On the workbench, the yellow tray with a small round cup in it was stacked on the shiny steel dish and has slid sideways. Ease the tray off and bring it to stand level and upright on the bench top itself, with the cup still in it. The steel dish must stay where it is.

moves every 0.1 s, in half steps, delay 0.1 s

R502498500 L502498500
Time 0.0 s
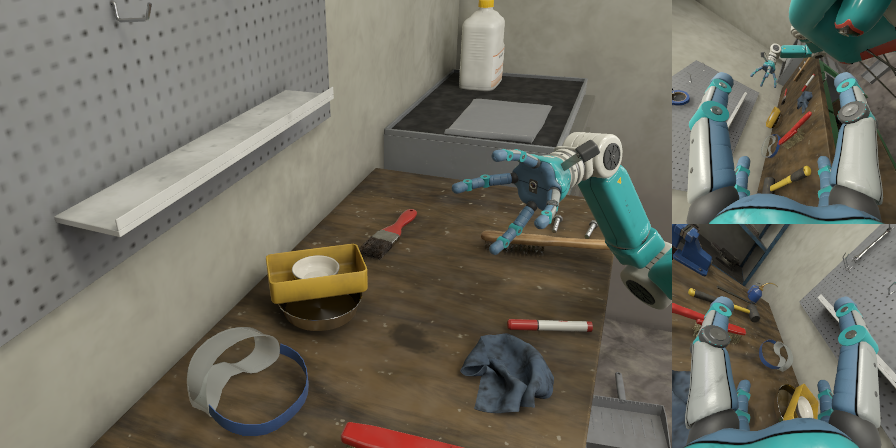C528 R553598443420508441441501581126t500427623i572500623m500572623r428500623e636653479 L573603297508507599597523490126t500573623i573500623m500427623r427500623e623647244

Rt500497499i503500499m500503499r497500499
Rt500488494i513500494m500513494r487500494
Rt500477485i524500485m500524485r476500485
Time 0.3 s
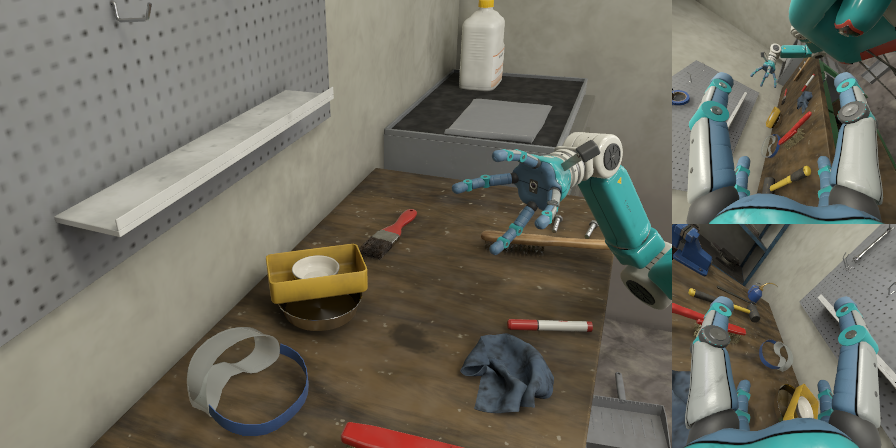C528 R553598443420508441441501581126t500426623i574500623m500574623r426500623e636653479 L574603297508507599597523490126t500573623i573500623m500427623r427500623e623647244

Rt500473479i527500479m500527479r473500479
Rt500479482i521500481m500521481r479500481
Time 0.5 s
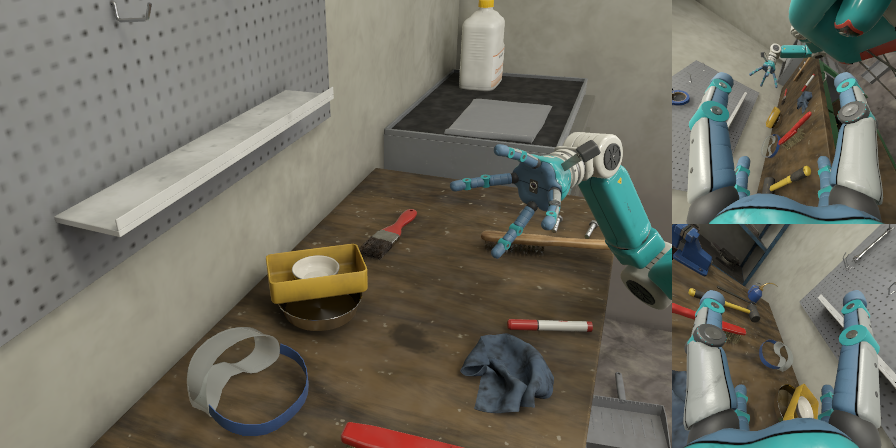C528 R553598443420508441441501581126t500411614i589500615m500589615r411500615e636653479 L574603297508507599597523490126t500573623i573500623m500427623r427500623e623647244

hold
hold
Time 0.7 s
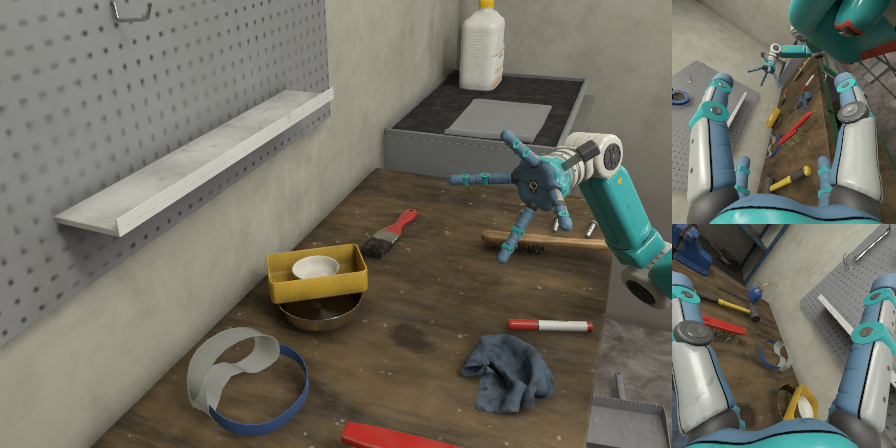C528 R553598443420508441441501581126t500397602i602500603m500602603r398500603e636653479 L574603297508507599597523490126t500573623i573500623m500427623r427500623e623647244

hold
R498498502
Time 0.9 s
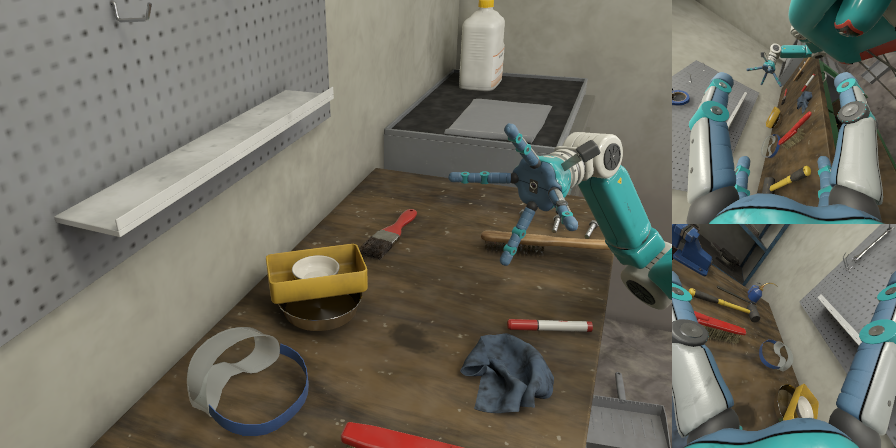C528 R553598443420508441441501581126t500396600i604500601m500604601r396500601e636653479 L574603297508507599597523490126t500573623i573500623m500427623r427500623e623647244

R487500511497504494500
R472504523495510488500
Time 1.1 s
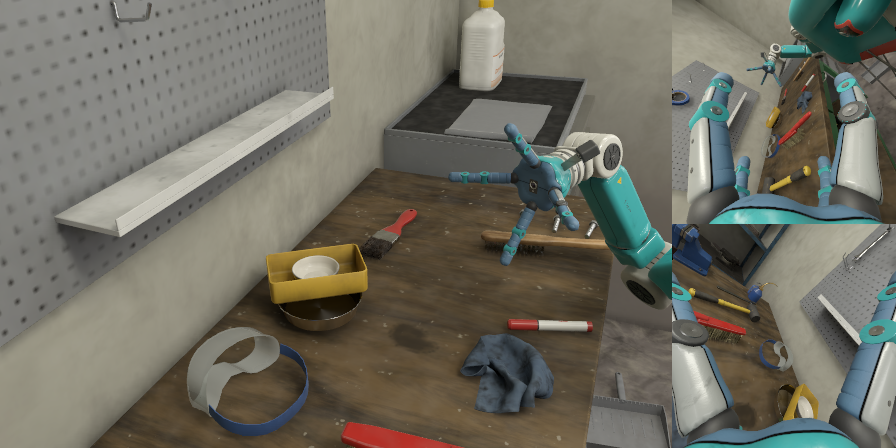C528 R553598443420508441441501581126t500396600i604500600m500604600r396500600e636653479 L574603297508507599597523490126t500573623i573500623m500427623r427500623e623647244

R455508534490516483500
R444512544488518479500
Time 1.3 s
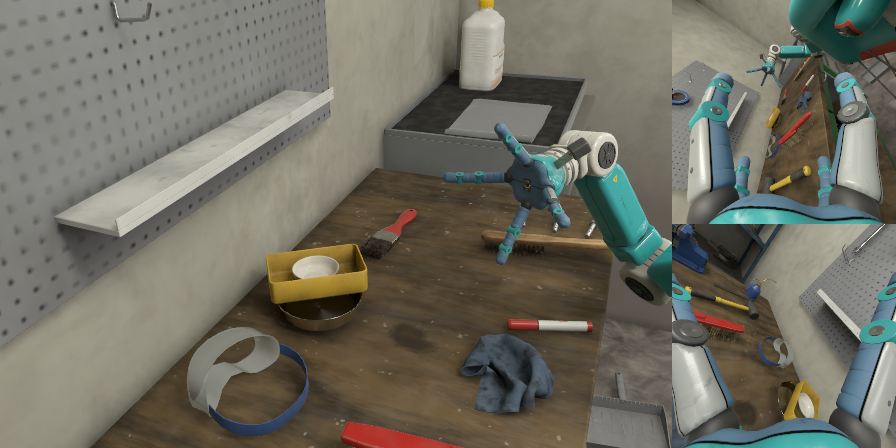C528 R549599446417511445445506583126t500396600i604500600m500604600r396500600e635650481 L574603297508507599597523490126t500573623i573500623m500427623r427500623e623647244

R438514548488520475500
R436514548488522475500
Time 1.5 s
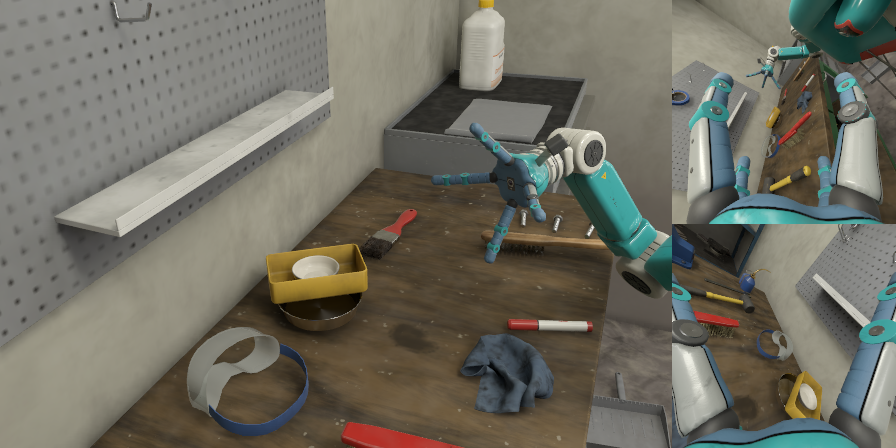C528 R542601451415516450452515586126t500395600i604500600m500604600r396500600e633647484 L574603297508507599597523490126t500573623i573500623m500427623r427500623e623647244

R436514548488522475500
R436514548488522475500
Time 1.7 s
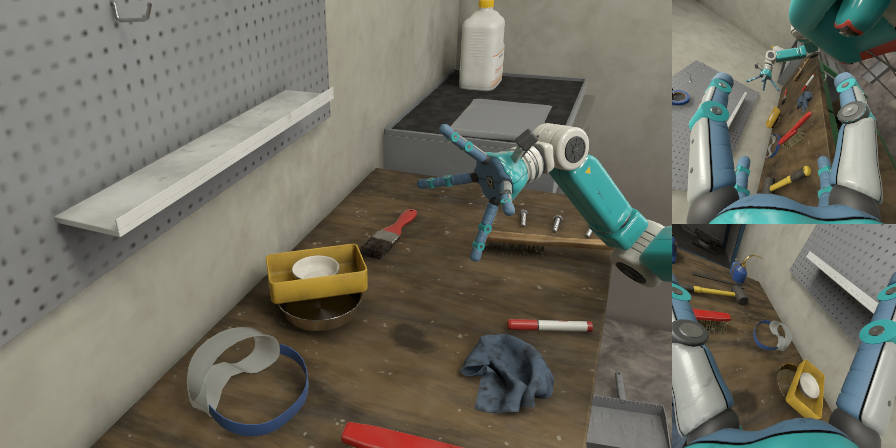C528 R535603457413522456461523589126t500395600i604500600m500604600r396500600e630642486 L574603297508507599597523490126t500573623i573500623m500427623r427500623e623647244

R436516546488522475500
R436518546488522475500
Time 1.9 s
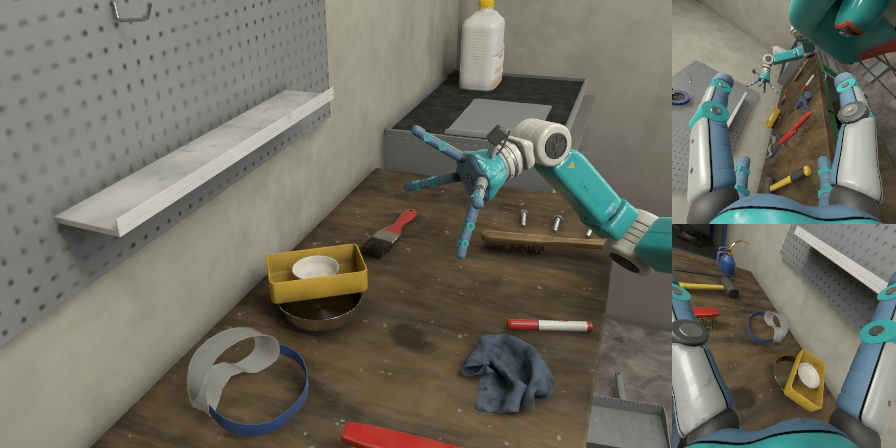C528 R528605462412528462471531590126t500395599i604500600m500604600r396500600e626638488 L574603297508507599597523490126t500573623i573500623m500427623r427500623e623647244

R436518546488522475500
R434518546490522475500
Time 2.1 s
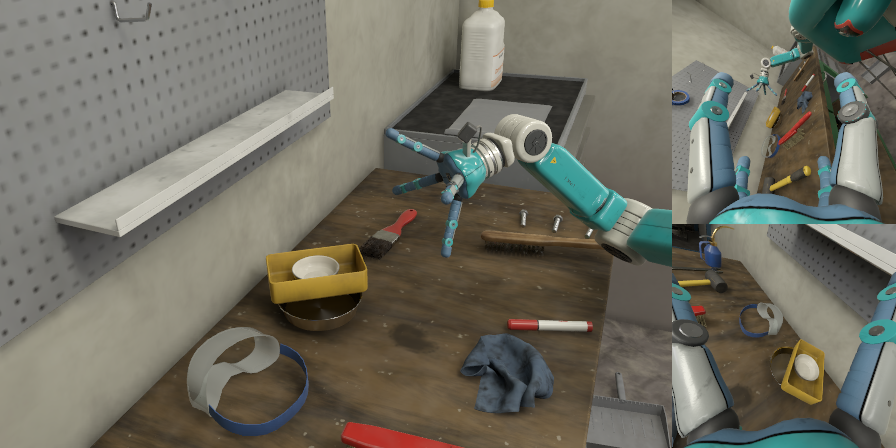C528 R521608467412535467481538591126t500395599i604500600m500604600r396500600e622633490 L574603297508507599597523490126t500573623i573500623m500427623r427500623e623647244

R434520544490520477500
R436522542488520477500
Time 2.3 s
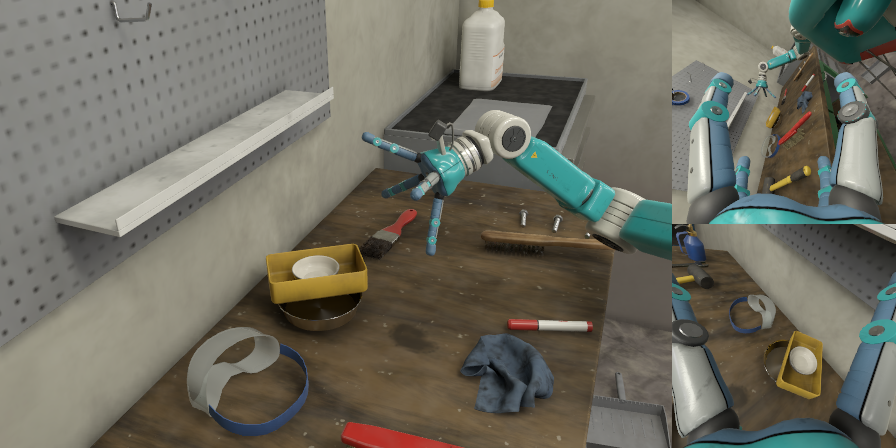C528 R514610472413542473492543590126t500395599i604500600m500604600r396500600e617628491 L574603297508507599597523490126t500573623i573500623m500427623r427500623e623647244

R436524540486522475500
R436526540488522475500
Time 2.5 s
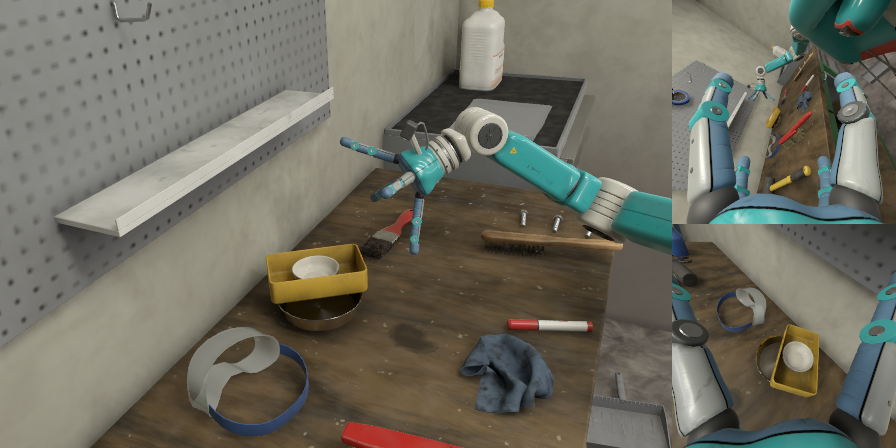C528 R507613477416548477503548588126t500395599i604500600m500604600r396500600e612623491 L574603297508507599597523490126t500573623i573500623m500427623r427500623e623647244

R435530536490522475500
R437532534488520477500
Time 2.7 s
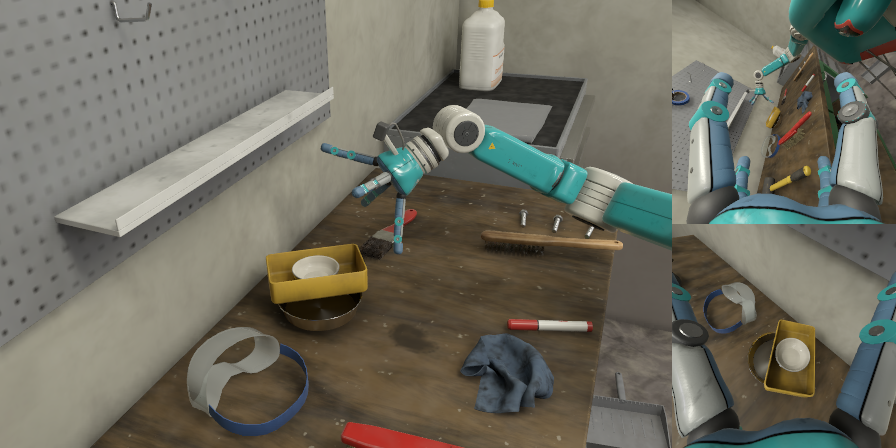C528 R499617481419555481515551585126t500395599i604500600m500604600r396500600e606617490 L574603297508507599597523490126t500573623i573500623m500427623r427500623e623647244

R448530525490518481500
R461528516493514485500
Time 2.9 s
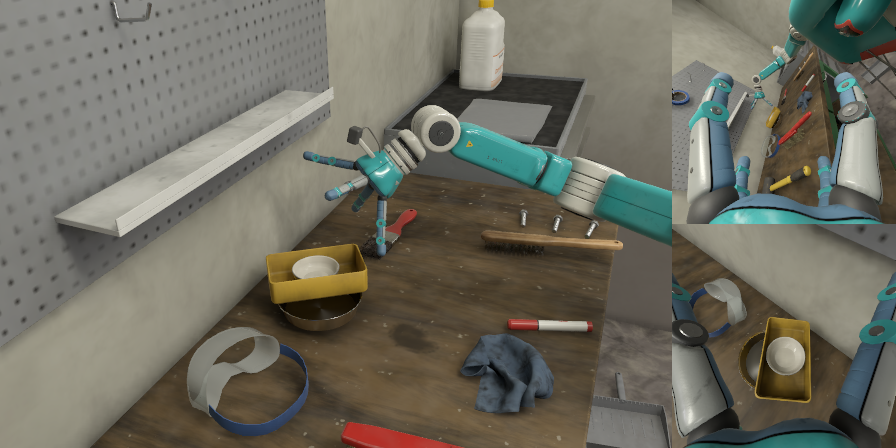C528 R493621485423561484525553581126t500395599i604500600m500604600r396500600e600613489 L573603297508507599597523490126t500573623i573500623m500427623r427500623e623647244

R479518508495508490500
R492506505498504496500
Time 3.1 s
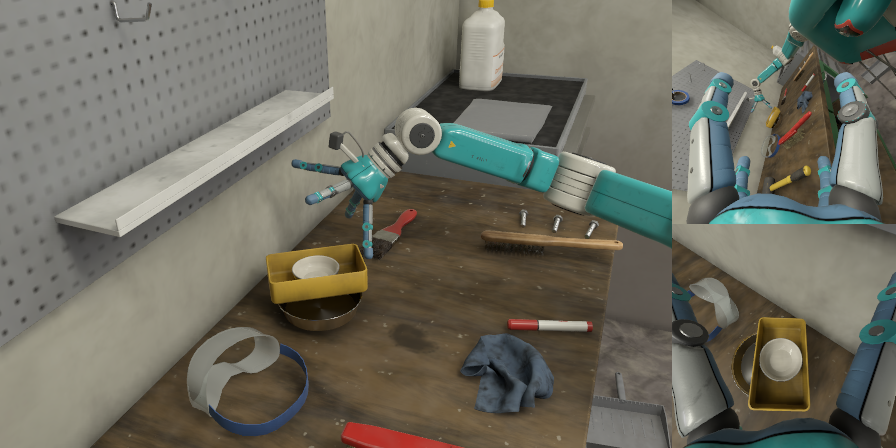C528 R489624486425565486532553578126t500395599i604500600m500604600r396500600e597611488 L573603297508507599597523490126t500573623i573500623m500427623r427500623e623647244

R500500502
hold
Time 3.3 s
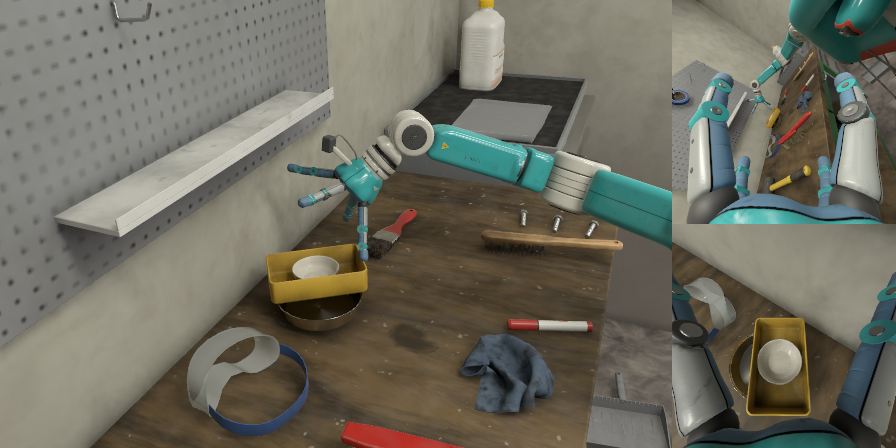C528 R489624486426566487533553578126t500395599i604500600m500604600r396500600e597611487 L573603297508507599597523490126t500573623i573500623m500427623r427500623e623647244

hold
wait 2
R502496500
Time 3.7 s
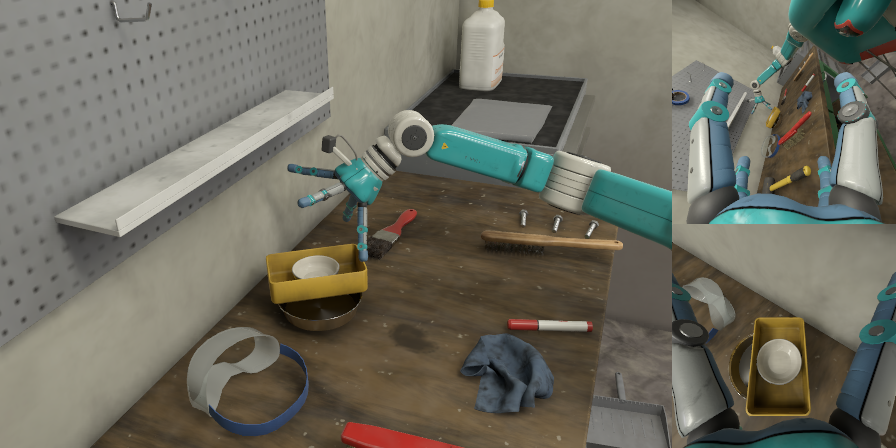C528 R489624486426566487533553578126t500395599i604500600m500604600r396500600e597611487 L573603297508507599597523490126t500573623i573500623m500427623r427500623e623647244

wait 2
R492502497t500504504i495500505m500495505r505500505
R479508492
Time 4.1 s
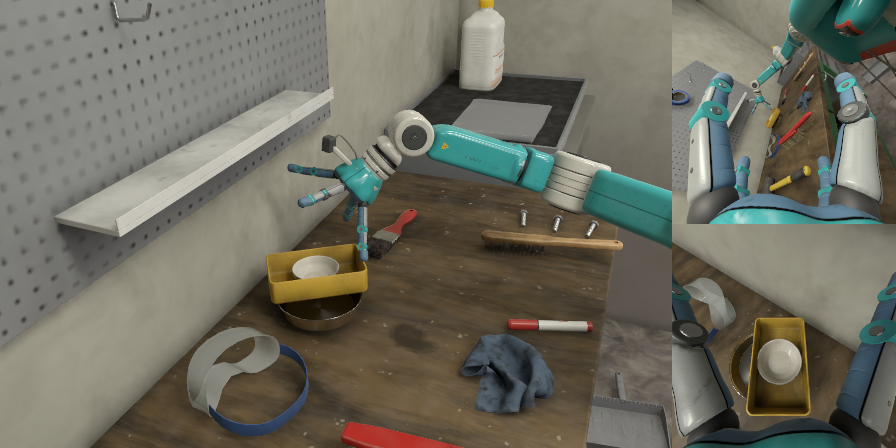C528 R488625486426566487533553578126t500396600i603500602m500603602r397500602e596611487 L574603297508507599597523490126t500573623i573500623m500427623r427500623e623647244

R467518487t500502503i497500503m500497503r503500503
R460528486i502500498m500502498r498500498
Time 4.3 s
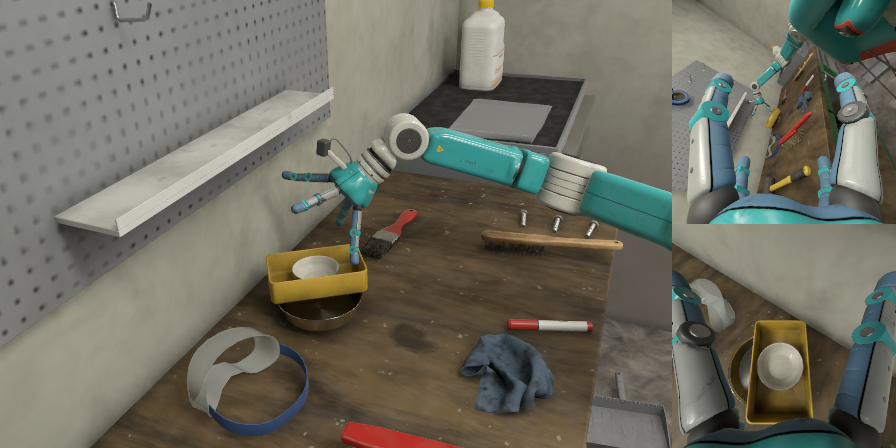C528 R484627485426566487533553578126t500400605i597500608m500597608r403500608e593612486 L574603297508507599597523490126t500573623i573500623m500427623r427500623e623647244

R462538486
R471542489500500498500t500501500i503500497m500503497r497500497
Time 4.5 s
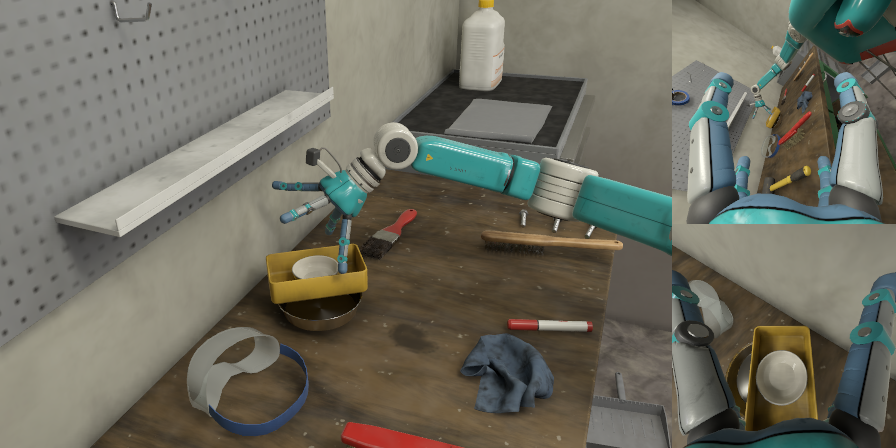C528 R480631483426566486533553578126t500399604i599500606m500599606r401500606e589614483 L573603297508507599597523490126t500573623i573500623m500427623r427500623e623647244

R483534494t500504502i499500500m500499500r501500500
R494524499
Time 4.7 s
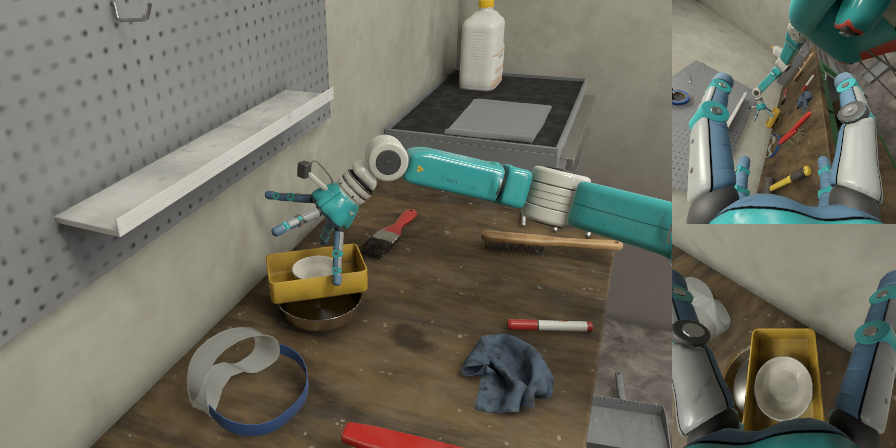C528 R478636482427566486534553578126t500401605i600500605m500600605r400500605e587616482 L573603297508507599597523490126t500573623i573500623m500427623r427500623e623647244

R500512500i499500500m500499500r501500500
Rt500505504i495500505m500495505r505500505
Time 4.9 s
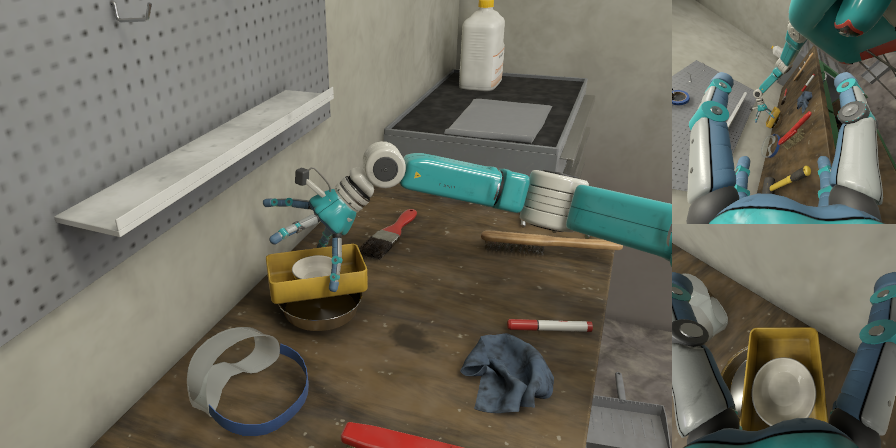C528 R477638482427566486534553578126t500403606i596500608m500596608r404500608e587617481 L574603297508507599597523490126t500573623i573500623m500427623r427500623e623647244

Rt500501500i501500499m500501499r499500499
Rt500503503i495500503m500495503r505500503
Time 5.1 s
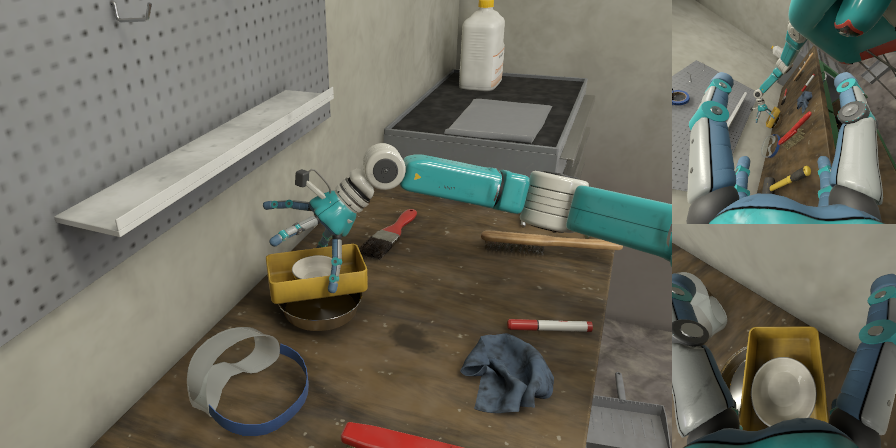C528 R477638482427566486534553578126t500405608i596500609m500596609r404500609e587617481 L573603297508507599597523490126t500573623i573500623m500427623r427500623e623647244

Rt500510508i490500506m500490506r510500506
Rt500512510i488500508m500488508r512500508
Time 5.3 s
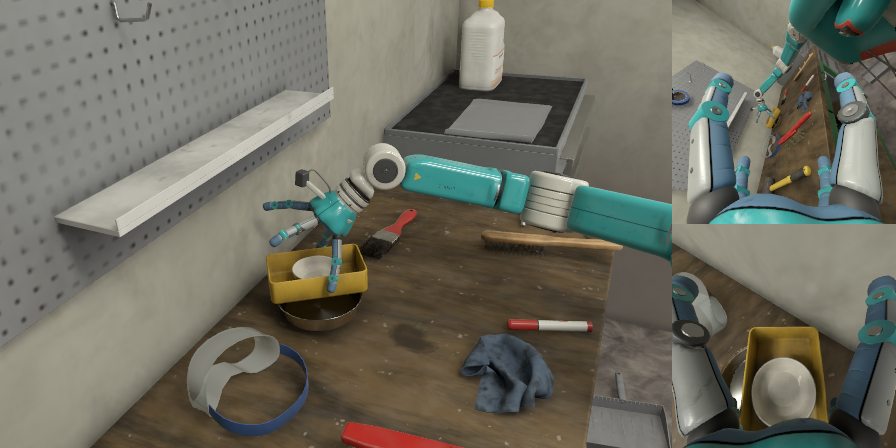C528 R477638482426566486534553578126t500408610i591500611m500591611r409500611e587617481 L573603297508507599597523490126t500573623i573500623m500427623r427500623e623647244

Rt500508506i493500505m500493505r507500505
Rt500509505i486500507m500486507r514500507
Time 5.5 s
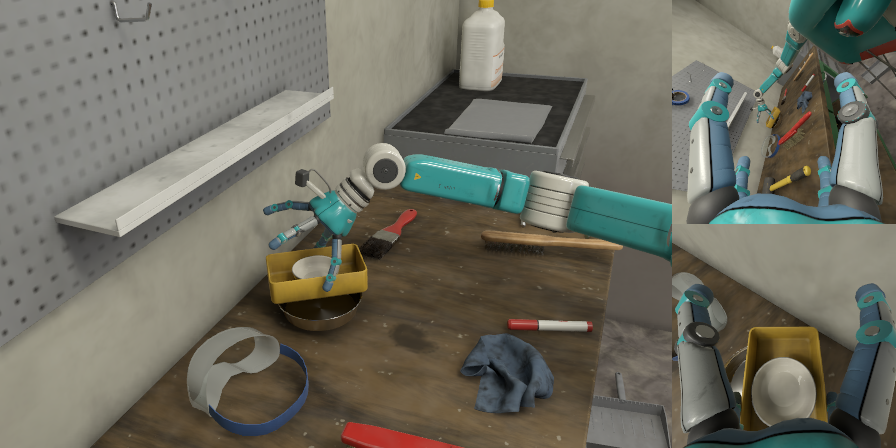C528 R477637482426566486534553578126t500416616i585500615m500586615r414500615e587617482 L574603297508507599597523490126t500573623i573500623m500427623r427500623e623647244

Rt500522508i466500511m500466511r534500511
Rt500534509i449500508m500448509r552500509
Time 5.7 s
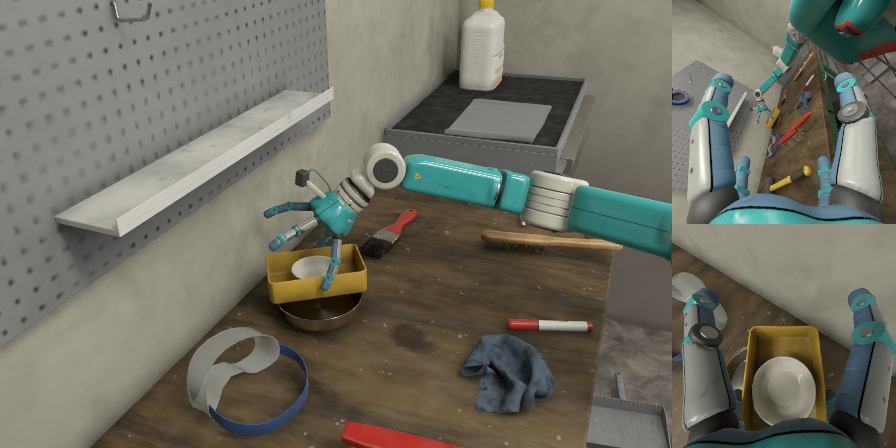C528 R477637482426566486534553578126t500423620i573500621m500580618r420500618e587617481 L574603297508507599597523490126t500573623i573500623m500427623r427500623e623647244

Rt500526506i459500505m500455508r545500508
Rt500483494i525500493m500505499r495500499
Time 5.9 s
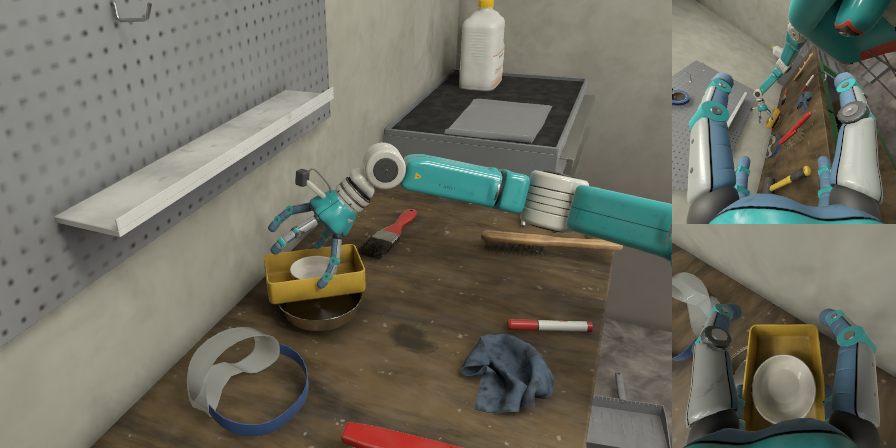C528 R478637482427567486534553578118t500446625i542500626m500576619r423500619e587617481 L574603297508507599597523490126t500573623i573500623m500427623r427500623e623647244

Ri540500492m500507499r493500499
Rm500506499r494500499
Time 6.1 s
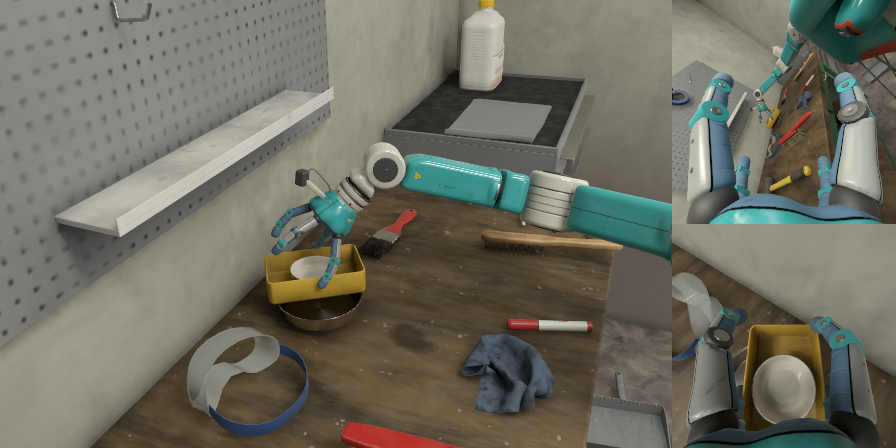C528 R477637482427566486534553578126t500427621i567500625m500583617r417500617e587616481 L573603297508507599597523490126t500573623i573500623m500427623r427500623e623647244

Rm500502500
Rm500499501
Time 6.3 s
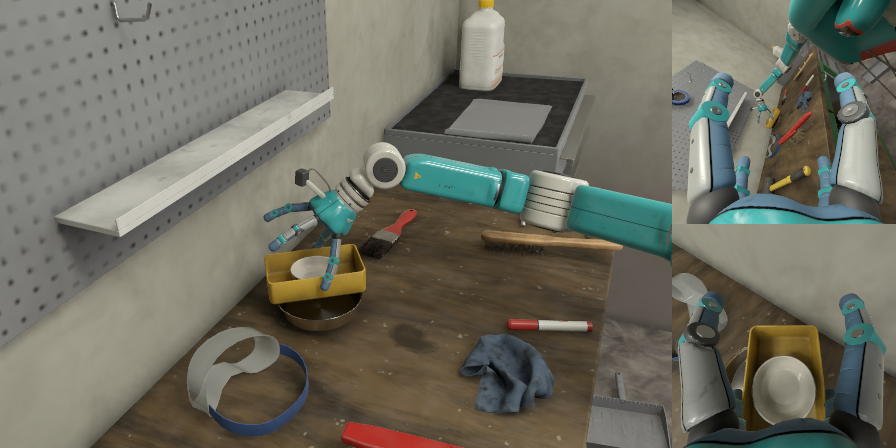C528 R477637482426566486534553578126t500419618i580500619m500586616r414500616e587616481 L574603297508507599597523490126t500573623i573500623m500427623r427500623e623647244

Rm500497501r503500501
Rm500496502
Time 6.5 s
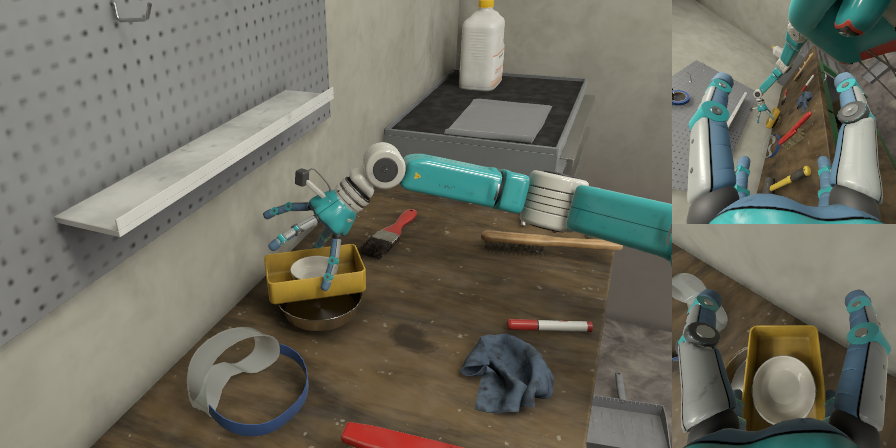C528 R477637482427566486534553578126t500418618i581500618m500586616r415500616e587616481 L574603297508507599597523490126t500573623i573500623m500427623r427500623e623647244

Rm500496502r504500502
Rt500504503i495500503m500491505r508500505
Rt500511506i487500505m500484507r514500507
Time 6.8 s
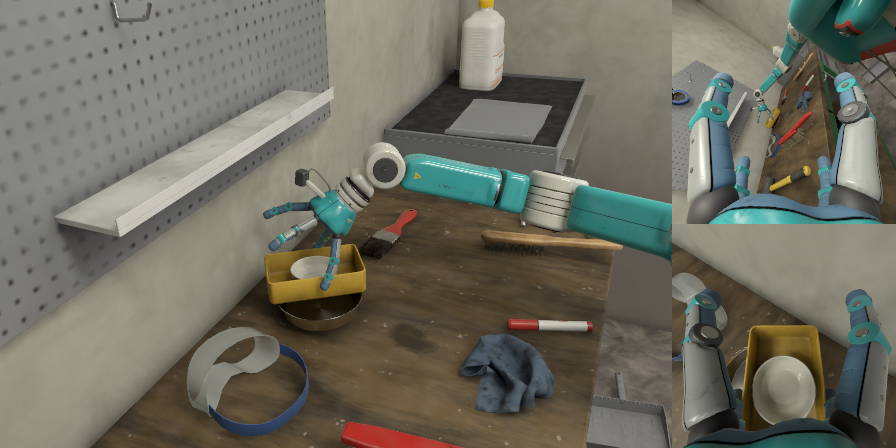C528 R477637482427566486534553578126t500419618i581500618m500584617r416500617e587617481 L574603297508507599597523490126t500573623i573500623m500427623r427500623e623647244

Rt500511504i487500504r515500506
Rt500509503i489500503r511500505
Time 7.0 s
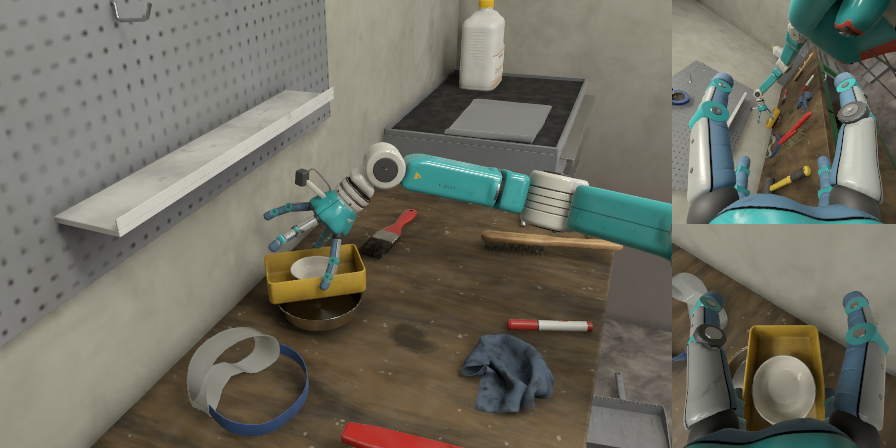C528 R478637482427567486534553578126t500425622i574500622m500581618r418500618e587616481 L574603297508507599597523490126t500573623i573500623m500427623r427500623e623647244

Rt500505501i493500501m500501500r501500501
Ri494500501m500501500r499500500
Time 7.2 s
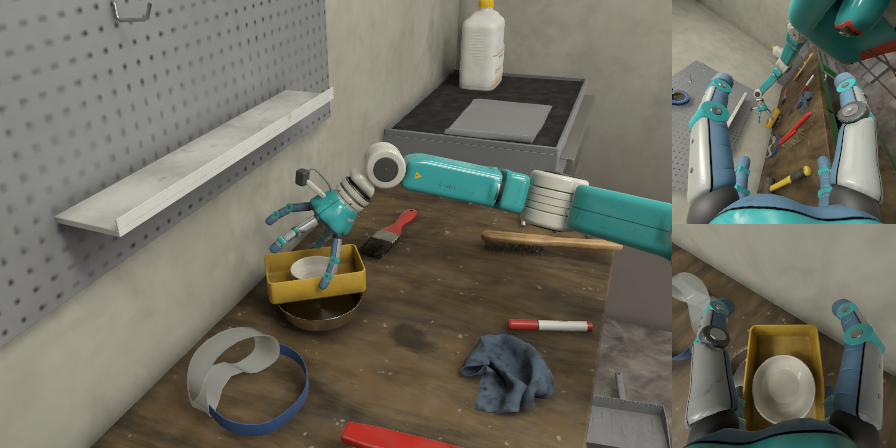C528 R478637482427567486534553578126t500431623i568500623m500580618r419500618e587616481 L574603297508507599597523490126t500573623i573500623m500427623r427500623e623647244

Rt500502500i495500500
Rt500504500m500498501
Rt500502500
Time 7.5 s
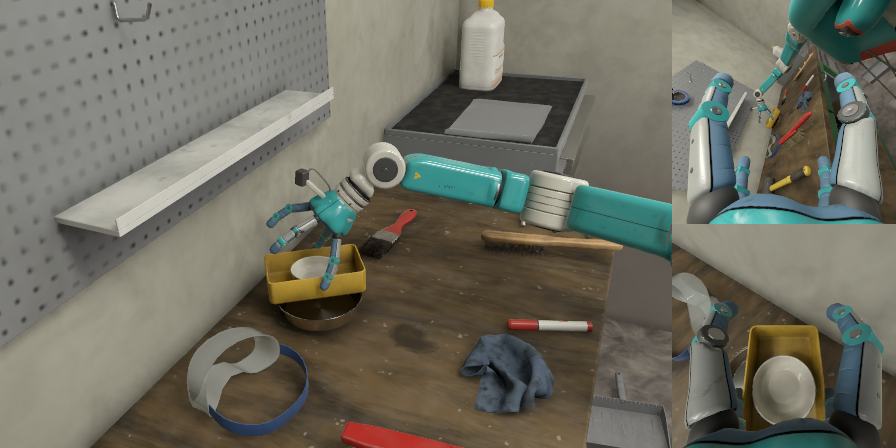C528 R477637482427567486534553578126t500435624i562500623m500584617r416500617e587616481 L574603297508507599597523490126t500573623i573500623m500427623r427500623e623647244

hold
Rt500501500
Rm500498501
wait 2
Rm500499501
Rt500498500i499500500m500498501r504500502
Rt500506502i484500502m500485507r517500507
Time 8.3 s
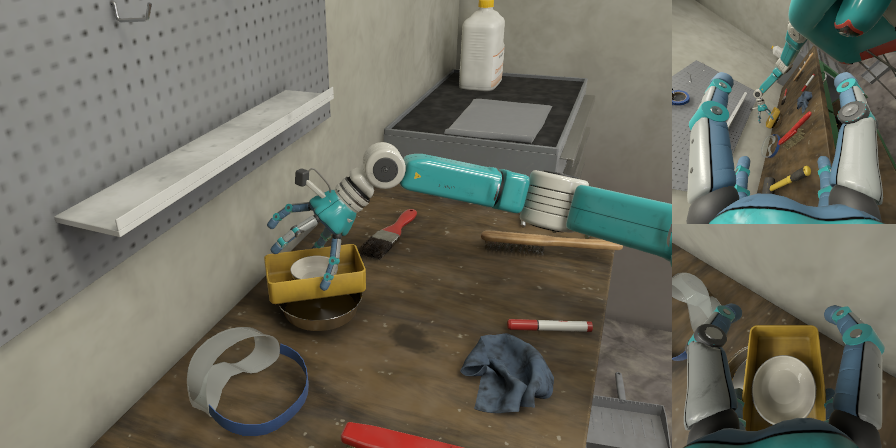C528 R477637482427567486534553578126t500436624i562500623m500584616r416500617e587616481 L574603297508507599597523490126t500573623i573500623m500427623r427500623e623647244

Rt500522502i463500498m500464510r538500510
Rt500537499i446500487m500443507r559500506
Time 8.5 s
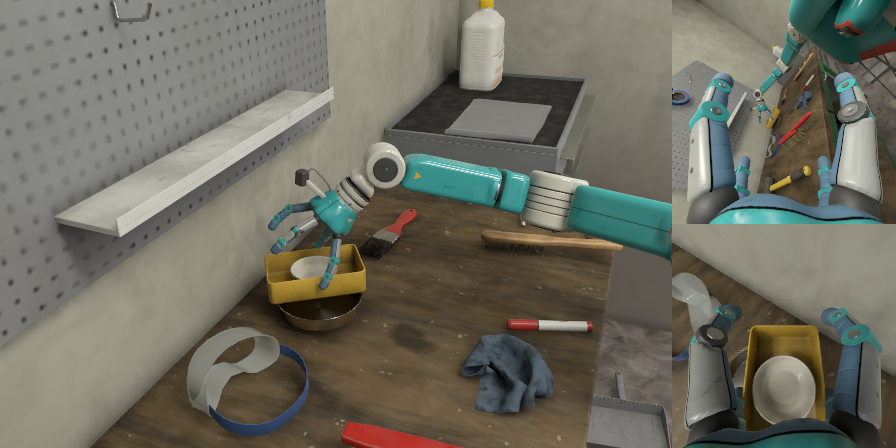C528 R478637482427567486534553578122t500443625i547500625m500579619r422500619e587616481 L574603297508507599597523490126t500573623i573500623m500427623r427500623e623647244

Rt500534496i453500483m500440503r561500502
Rt500480498i532500501m500487504r512500503
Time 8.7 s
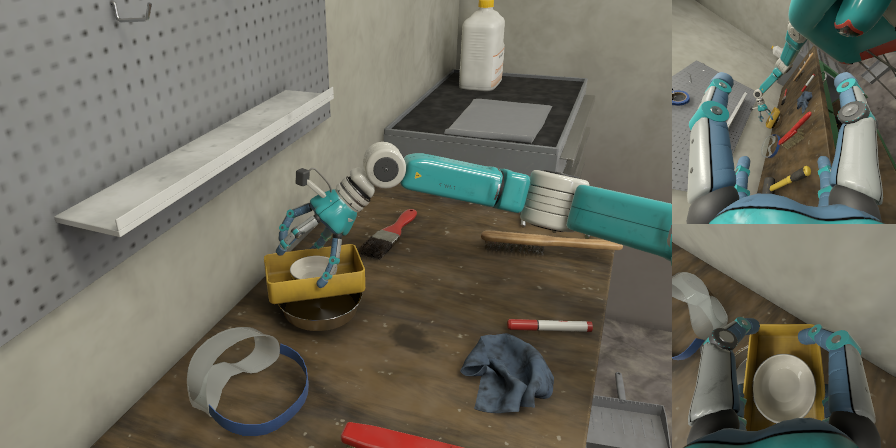C528 R478637482427567486534553578094t500469624i513500616m500576619r425500620e587616482 L574603297508507599597523490126t500573623i573500623m500427623r427500623e623647244

R500500500500500502500t500469499m500482504r517500503
Ri547500506m500478505r520500504
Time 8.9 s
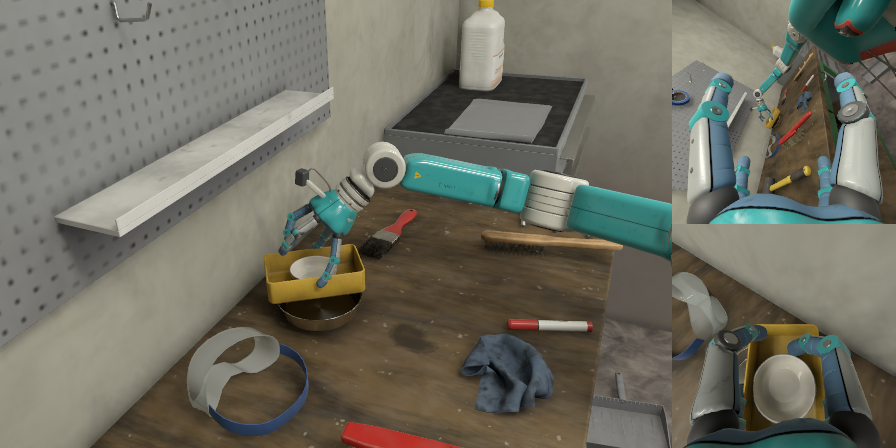C528 R477637482427567487534553578117t500448625i540500625m500578618r423500618e587616482 L574603297508507599597523490126t500573623i573500623m500427623r427500623e623647244

Rm500474505r524500505
Rm500471506r527500506
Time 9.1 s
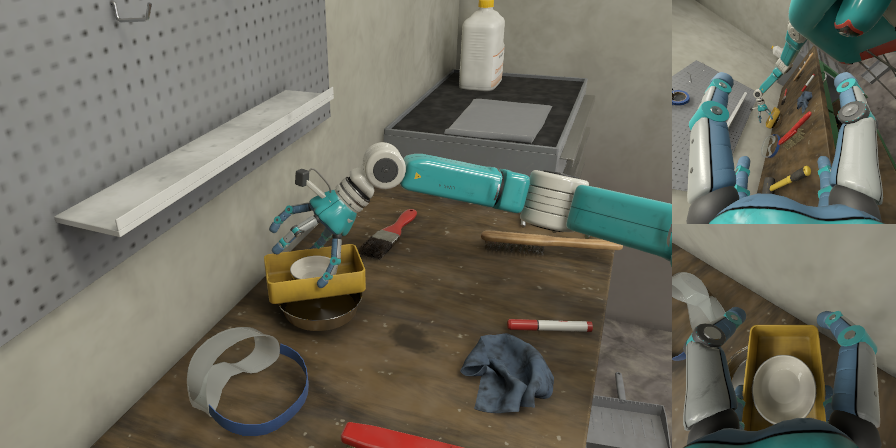C528 R477637482427567487534553578125t500439623i559500624m500577618r424500618e587616482 L574603297508507599597523490126t500573623i573500623m500427623r427500623e623647244

R500496502m500468506r530500506
R500492502500500498500m500466506r533500506
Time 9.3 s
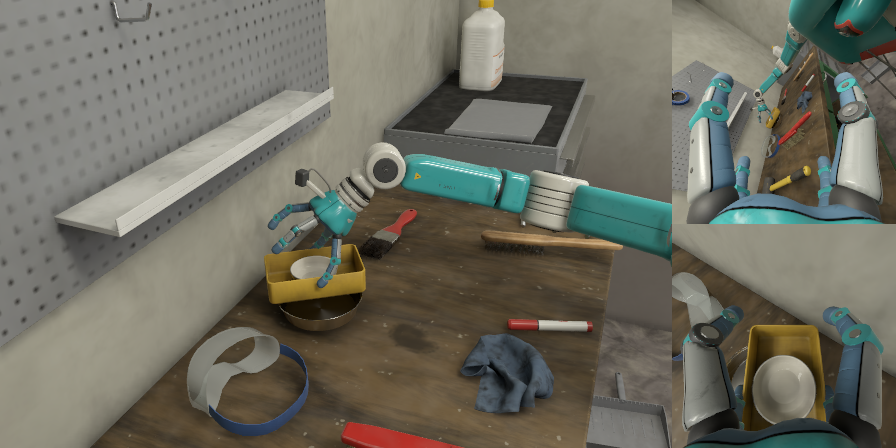C528 R477637482427567487534553578125t500438623i561500623m500577618r424500618e587616481 L574603297508507599597523490126t500573623i573500623m500427623r427500623e623647244

R498484500502500496500m500463506r536500506
R498474500501500494500m500460506r539500506
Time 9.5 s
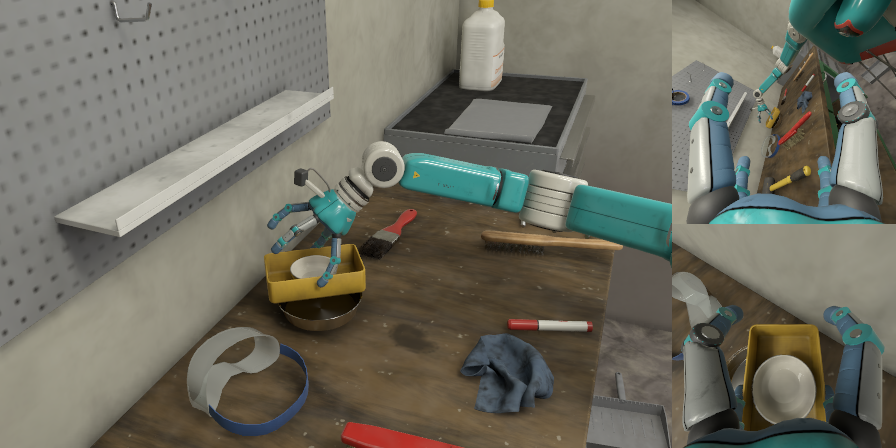C528 R477637482428568487535552578125t500438623i561500623m500576618r424500618e586615481 L573603297508508599597523490126t500573623i573500623m500427623r427500623e623647244

R498470498501500494500m500457506r541500506
R500474500502500496500m500455505r544500505
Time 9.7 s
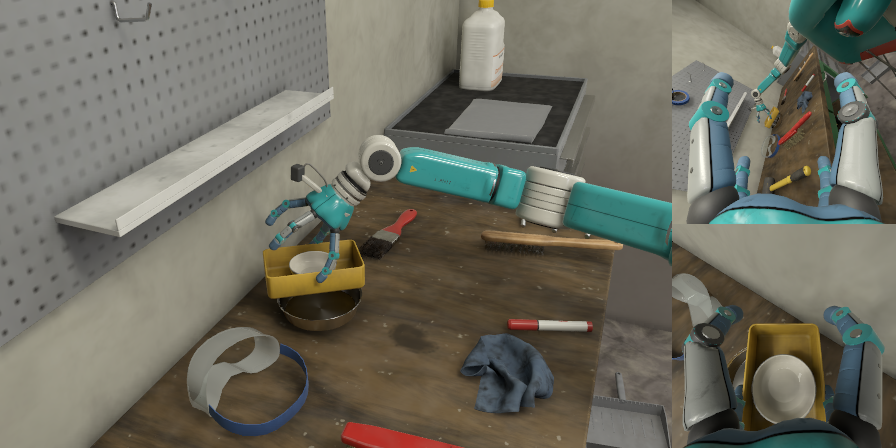C528 R477634482430570487536551578125t500438623i561500623m500576618r424500618e584613480 L573603297508507599597523490126t500573623i573500623m500427623r427500623e623647244

R502484502m500452505r547500505
R502492502m500450504r550500504
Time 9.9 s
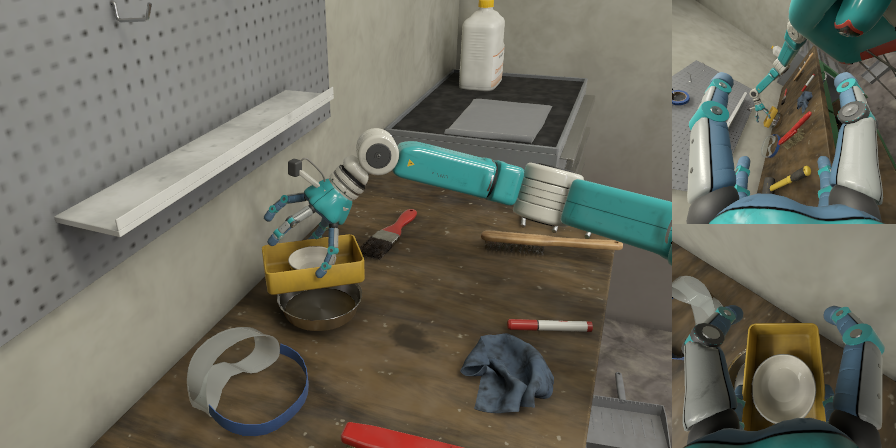C528 R477632482430571487536550579124t500438623i561500623m500575618r424500618e584612480 L573603297508507599597523490126t500573623i573500623m500427623r427500623e623647244

R502494500m500447503r553500503
Rm500446502r555500503
hold
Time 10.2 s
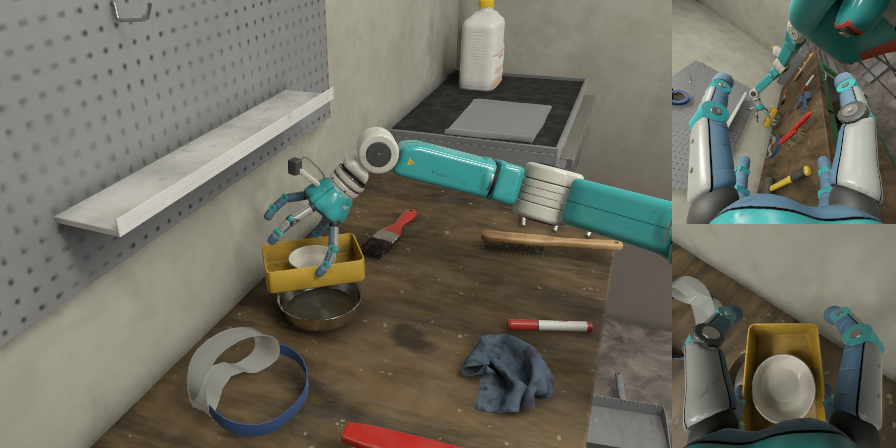C528 R477632482430570487536550579124t500438623i561500623m500575618r424500618e584612480 L573603297508507599597523490126t500573623i573500623m500427623r427500623e623647244

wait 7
R506496495
R511494487
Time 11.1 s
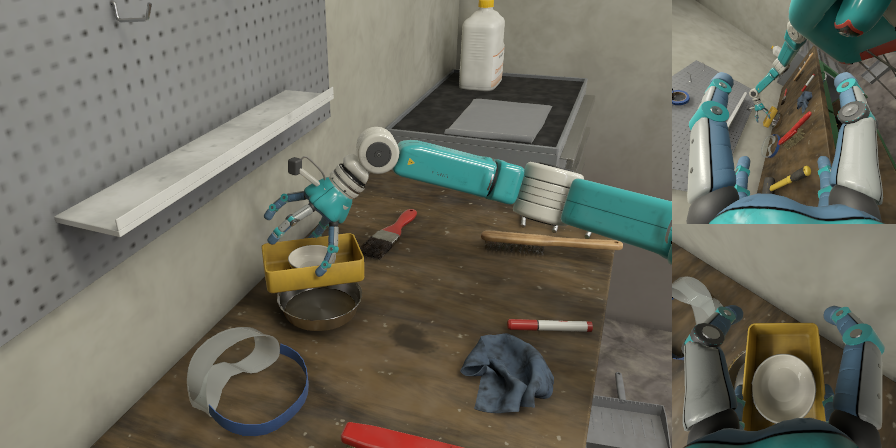C528 R477632482430570487536550578124t500438623i561500623m500575618r424500618e584612480 L573603297508507599597523490126t500573623i573500623m500427623r427500623e623647244

R520490474
R529490463e524502516
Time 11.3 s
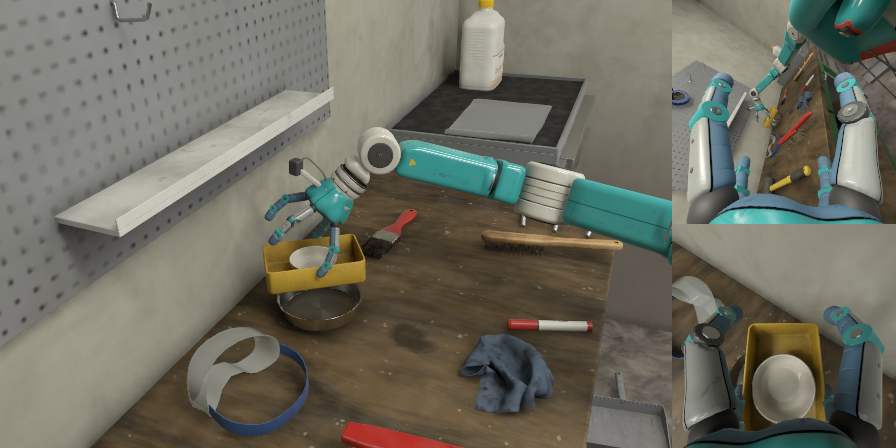C528 R478632480430570488536550578124t500438623i561500623m500575618r424500618e586612481 L573603297508507599597523490126t500573623i573500623m500427623r427500623e623647244

R537490450
R544490439
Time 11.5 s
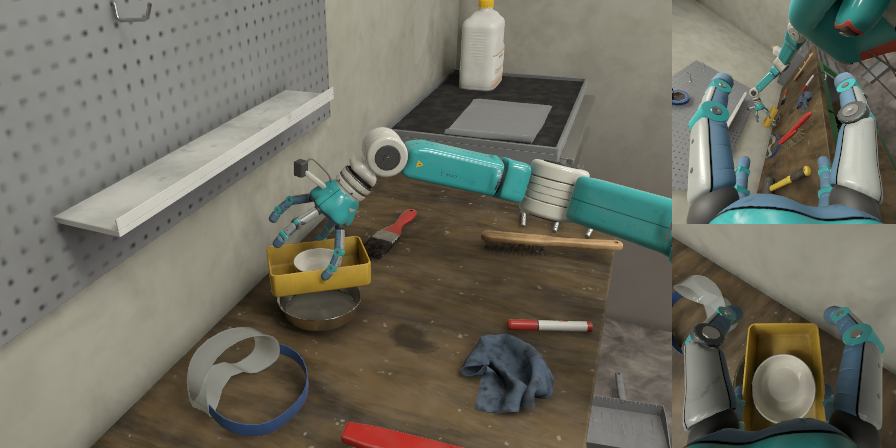C528 R481631476430570488537550578124t500438623i561500623m500575618r424500618e589612483 L573603297509507599597523490126t500573623i573500623m500427623r427500623e623647244

R552490431
R557494424498500498500
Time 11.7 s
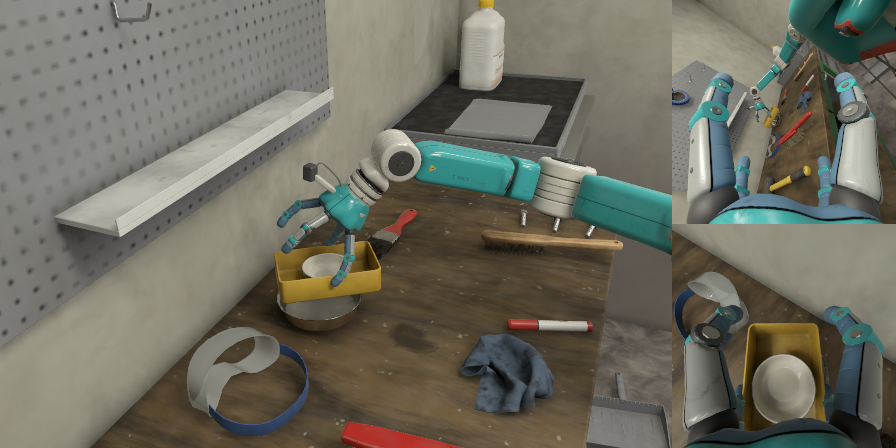C528 R486630469430570488537550578124t500438623i561500623m500575618r424500618e594611486 L573603297509507599597523490126t500573623i573500623m500427623r427500623e623647244

R559496420e527500513
R560500418
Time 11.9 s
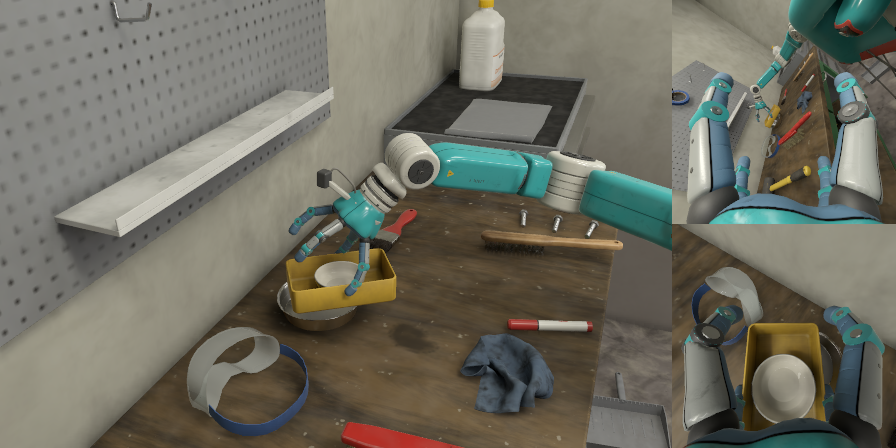C528 R492630460430570488537550578124t500438623i561500623m500575618r424500618e597611488 L574603297509507599597523490126t500573623i573500623m500427623r427500623e623647244

R559506420
R555514426
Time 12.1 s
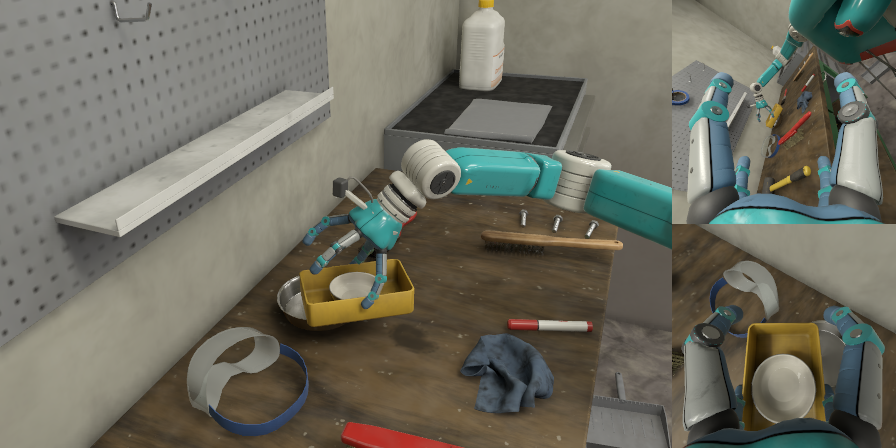C528 R498630451430570488537550578124t500438623i561500623m500575618r424500618e599611488 L573603297509507599597523490126t500573623i573500623m500427623r427500623e623647244

R543532444
R528550461
